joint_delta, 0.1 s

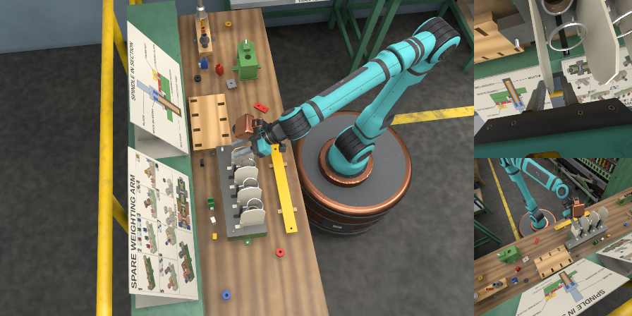R joints 2 -18 121 -40 30 49, 632 -87 1017, 75 -34 -56, 41 91 0, 30. Camera 975 458 2227, -24 -38 -89, -85 53 0

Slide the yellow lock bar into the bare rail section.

R486487468531567480528
